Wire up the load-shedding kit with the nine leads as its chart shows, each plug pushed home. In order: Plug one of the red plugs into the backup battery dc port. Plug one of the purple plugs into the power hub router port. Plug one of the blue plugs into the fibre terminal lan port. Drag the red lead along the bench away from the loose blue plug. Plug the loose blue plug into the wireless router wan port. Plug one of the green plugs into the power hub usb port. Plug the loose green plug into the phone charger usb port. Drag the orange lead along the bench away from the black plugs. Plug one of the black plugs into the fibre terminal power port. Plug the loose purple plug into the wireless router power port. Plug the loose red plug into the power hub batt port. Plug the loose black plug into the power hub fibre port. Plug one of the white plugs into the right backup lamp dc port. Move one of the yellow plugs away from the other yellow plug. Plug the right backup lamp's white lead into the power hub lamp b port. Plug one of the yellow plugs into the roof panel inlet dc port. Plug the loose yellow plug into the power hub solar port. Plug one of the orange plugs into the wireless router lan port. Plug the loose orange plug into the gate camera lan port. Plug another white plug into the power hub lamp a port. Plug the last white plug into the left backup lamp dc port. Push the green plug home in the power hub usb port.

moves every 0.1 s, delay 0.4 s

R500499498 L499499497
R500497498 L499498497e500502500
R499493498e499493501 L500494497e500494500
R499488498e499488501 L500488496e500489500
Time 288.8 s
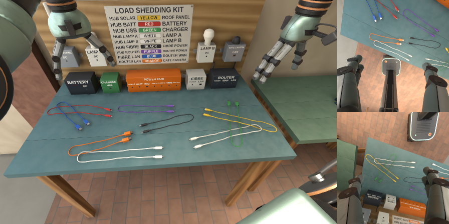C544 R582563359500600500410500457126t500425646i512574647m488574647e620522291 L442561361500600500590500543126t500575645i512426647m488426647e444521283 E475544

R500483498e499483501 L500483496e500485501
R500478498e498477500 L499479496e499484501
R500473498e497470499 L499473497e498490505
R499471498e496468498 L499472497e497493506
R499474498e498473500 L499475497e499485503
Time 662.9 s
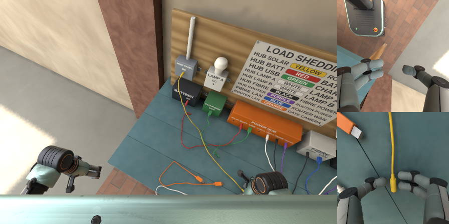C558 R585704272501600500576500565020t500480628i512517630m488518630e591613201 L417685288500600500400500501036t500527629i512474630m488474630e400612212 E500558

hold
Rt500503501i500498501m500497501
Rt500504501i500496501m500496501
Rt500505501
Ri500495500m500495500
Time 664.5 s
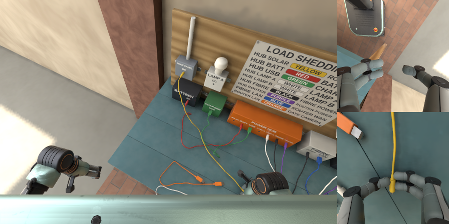C558 R585704272500600500576500565004t500488627i512509629m488510629e592612201 L417685288500600500400500501036t500527629i512474630m488474630e400612212 E500558

R496475524498485502500t500517488
R495474535497478503500
R494470541497471503500
R494468542496466502500
R493470540496464502500
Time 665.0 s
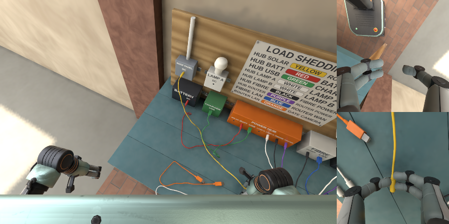C558 R585695276499600499570501571003t500489628i512508630m488510630e597611204 L417685288500600500400500501036t500527629i512474630m488474630e400612212 E500558

R493476537496464501500
R493482537496462501500
R493489537496462500500
R493496538496462500500
R493502537496462499500
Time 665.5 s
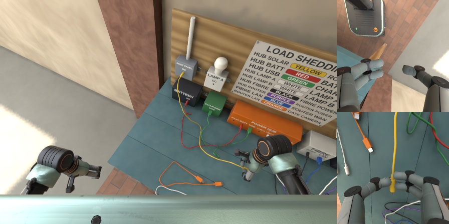C558 R582680296497600492521509597003t500489628i512508630m488510630e592622224 L417685288500600500400500501036t500527629i512474630m488474630e400612212 E500558

R494509536497463498500
R494515536497464498500
R495523535497465498500
R497529536498467497500
R503529535500475498500
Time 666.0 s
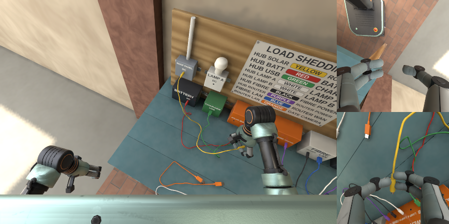C558 R578678316506599485455516588003t500489628i512508630m488510630e575628247 L417685288500600500400500501036t500527629i512474630m488474630e400612212 E500558

R509525534500484499500
R513518529501493499500
R513512522
R508506512501499500500
hold
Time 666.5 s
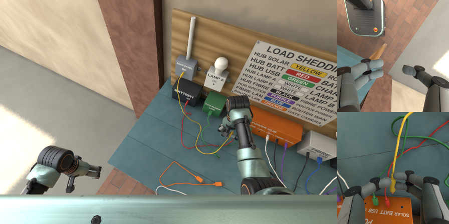C558 R578691335517598486417522551003t500489628i512508630m488510630e566624266 L417685288500600500400500501036t500527629i512474630m488474630e400612211 E500558

R501499499
hold
hold
hold
R503499504500498500500
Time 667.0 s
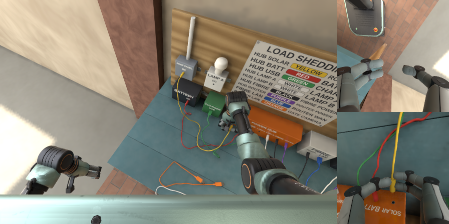C558 R582696343518597487415522547003t500489628i512508630m488510630e567621273 L417685288500600500400500501036t500527629i512474630m488474630e400611211 E500558

R505498508500496501500
R507497509500495501500
R506497508500496500500
R504499505
R503500504
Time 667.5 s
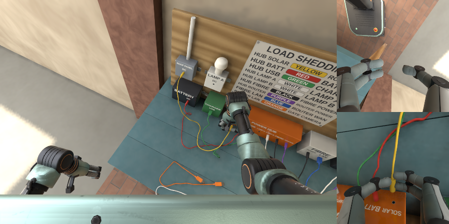C558 R583696345518598488414522545003t500489628i512508630m488510630e568621275 L417685288500600500400500501036t500527629i512474630m488474630e400611211 E500558

R502501502
R502501502
R502500502
R503498504
R504497506
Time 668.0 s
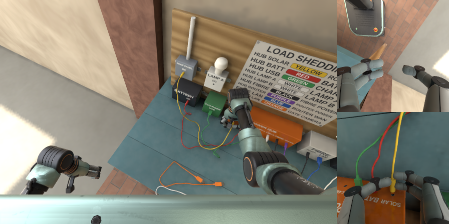C558 R585695348519598488412522542003t500489628i512508630m488510630e569619278 L417685288500600500400500501036t500527629i512474630m488474630e400611211 E500558

R506497509
R508497512
R509496514
R508496513501500500500
R507497510t500518487i500484490m500483490
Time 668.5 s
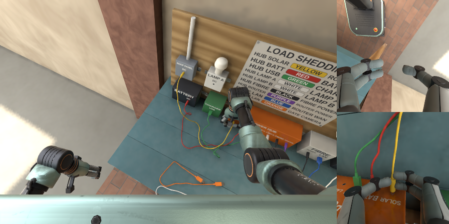C558 R586696350518597488412522541003t500489628i512508630m488510630e569617281 L417685288500600500400500501036t500527629i512474630m488474630e400611212 E500558

hold
hold
R503498503
R499499497
R499500496
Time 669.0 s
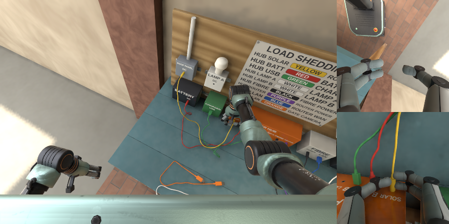C558 R587696352518597487412522541003t500489628i512508630m488510630e570615285 L417685288500600500400500501036t500527629i512474630m488474630e401612213 E500558

hold
hold
hold
hold
hold
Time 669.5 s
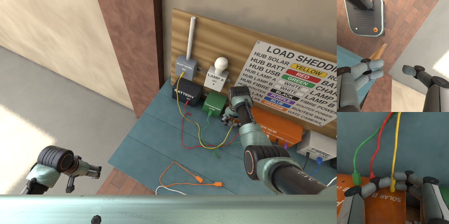C558 R586696350518598488412522542003t500489628i512508630m488510630e569617281 L417685288500600500400500501036t500527629i512474630m488474630e400612211 E500558

R500499498
R500499499t500511492i500492495m500490494
R500499498t500497499i500507499m500505498
R499497497t500486502i500515501m500515500
R495490494500500501500t500483503i500517501m500516500
R491482490502500502500i500513501
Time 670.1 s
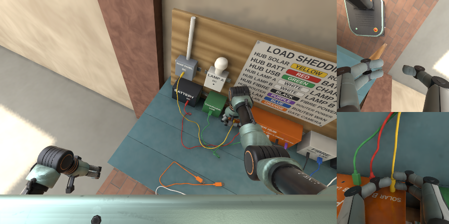C558 R586696351518598488412522542003t500489628i512508630m488510630e569617281 L417685288500600500400500501036t500527629i512474630m488474630e400611211 E500558

R487482479504500506500t500494501i500506500
R483486467506501509500t500499500m500501500
R478490462508510510500t500501499
R472494464508520509500
R470498471505529507500
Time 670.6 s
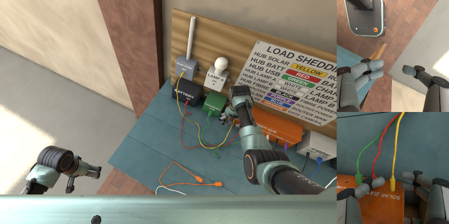C558 R583691348516598490411519542036t500472631i512525631m488526630e570621273 L417685288500600500400500501036t500527629i512474630m488474630e400611211 E500558

R472501482502533504500
R474503489501536502500
R475504492500536500500
R480504492500530500500
R485502494500523500500
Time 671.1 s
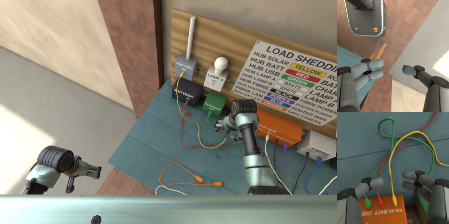C558 R570687333501600500427501569036t500473630i512526631m488526630e567628253 L417685288500600500400500501036t500527629i512474630m488474630e400612212 E500558

R492501496500514500500
hold
hold
hold
B498501498
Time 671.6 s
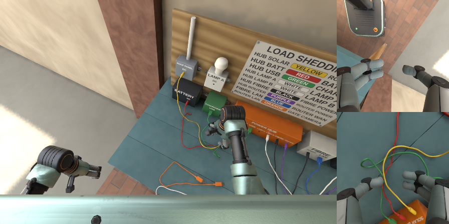C558 R559689329500600500472500596036t500473630i512526631m488526630e559629249 L417685288500600500400500501036t500527629i512474630m488474630e400612212 E500558

B490507490
B478516478
B466525466
R497496494501500500500 B458531456
B453536451
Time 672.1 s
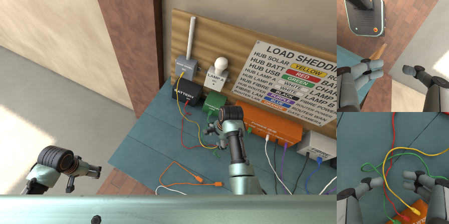C558 R559690328500600500474500597036t500473630i512526631m488526630e558629247 L417685288500600500400500501036t500527629i512474630m488474630e399611211 E500558

B453536451
B457533455
B466525463
B477517475
B490507488
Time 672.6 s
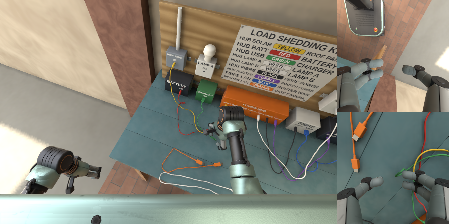C558 R559689328500600500474500597036t500473630i512526631m488526630e557629246 L416684288500600500400500501036t500527629i512474630m488474630e397611211 E500558

hold
hold
hold
hold
hold
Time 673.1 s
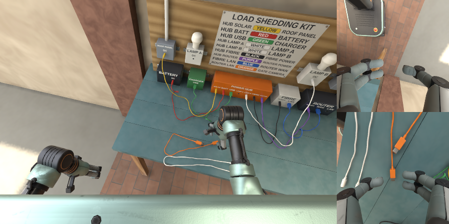C558 R560689330500600501474499597036t500473630i512526631m488526630e560629251 L417685289501600500400501501036t500527629i512474630m488474630e402612214 E500558

hold
hold
hold
hold
hold
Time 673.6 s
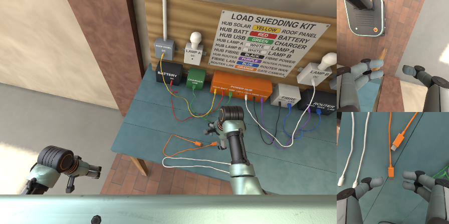C558 R559689329500600500474500597036t500473630i512526631m488526630e559629249 L417685288500600500400500501036t500527629i512474630m488474630e400611212 E500558

R500508498t500505499i500495500m500495500
R500518496
R501523496t500502499i500499500m500499500
R501523497t500507497i500494498m500495498
R501520499t500499500i500498500m500499500
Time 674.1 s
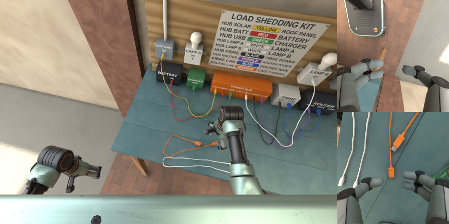C558 R559690329500600500474500597036t500473630i512526631m488526630e558629249 L417685288500600500400500501036t500527629i512474630m488474630e400612211 E500558

R501516499t500505498i500493498m500493498
R501513499t500497502i500501501m500501501
R501510498t500499501
R500505499
R500502499t500499501i500502501
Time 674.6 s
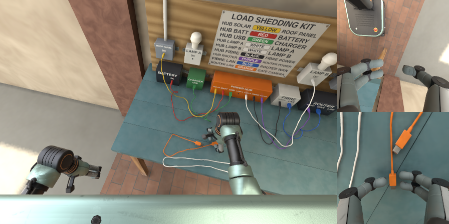C558 R559701328500600500474500597024t500479628i512520630m488520630e559629250 L417685288500600500400500501036t500527629i512474630m488474630e400612212 E500558

Ri500503501m500502501
hold
Rt500504501i500497501m500497501
Rt500505501m500496501
Ri500496501
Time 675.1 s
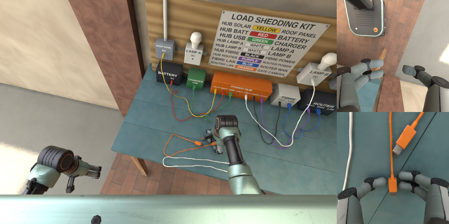C558 R559704328500600500474500597024t500479628i512519630m488520630e559629251 L417685288500600500400500501036t500527629i512474630m488474630e400612212 E500558

R501502498t500503501i500496501m500496501
Rt500502501i500496501m500496501
Rt500503500i500495500m500495500
Rt500498500i500495500m500499500
Ri500495500m500501500
Ri500495500
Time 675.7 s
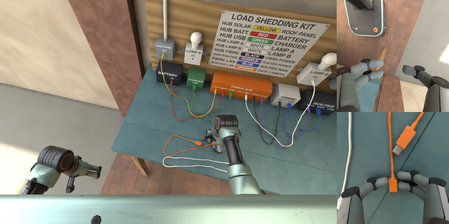C558 R559704328500600501474500597015t500484629i512515630m488515630e559629250 L417685288500600500400500501036t500527629i512474630m488474630e400612212 E500558

hold
Rt500504499i500499499m500497499
Rt500512494i500494496m500491496
Rt500519489i500487492m500485492
Rt500519488i500485491m500484491
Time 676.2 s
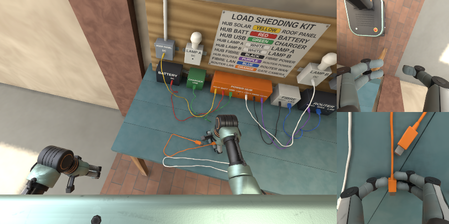C558 R559704328500600501474499597012t500483629i512509630m488514630e559629250 L417685288500600500400500501036t500527629i512474630m488474630e400612212 E500558

R501500498
R501494498
R501486498m500483491
R505478496500498500500t500519487i500485491
R510475492500495500500
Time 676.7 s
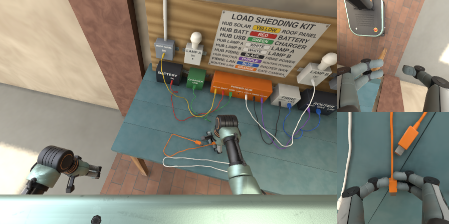C558 R559704328500600500474500597008t500486628i512508629m488513629e559629250 L417685288500600500400500501036t500527629i512474630m488474630e400612212 E500558

R520475486500490501500
R529476482500484501500
R535480478499477500500
R537484477499471500500
R536487478499466501500
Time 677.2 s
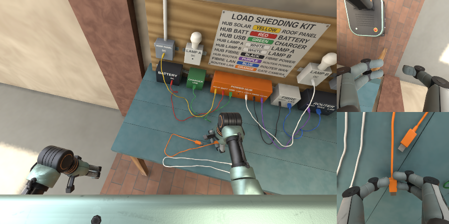C558 R562695326500600500469500595007t500486629i512508629m488513630e563629245 L417685288500600500400500501036t500527629i512474630m488474630e400611212 E500558

R532490480500465501500
R531491480500464500500
R531492480500464500500
R531492480499464500500
R528493481499467500500
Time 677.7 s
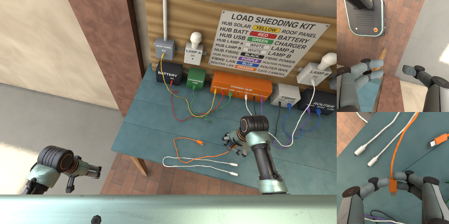C558 R579687315499600499428500569007t500486629i512508629m488513630e584626235 L417685288500600500400500501036t500527629i512474630m488474630e400612212 E500558

R523494485499473500500
R516496489499481500500
R508497494500490500500
hold
hold
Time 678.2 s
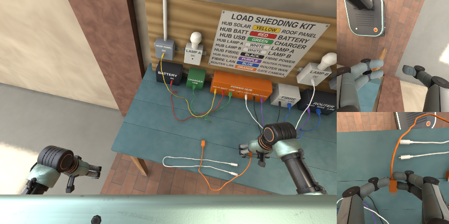C558 R595683305500600498401500513007t500486629i512508629m488513630e604616227 L417685288500600500400500501036t500527629i512474630m488474630e400612212 E500558

hold
hold
hold
B502497499
B506490496
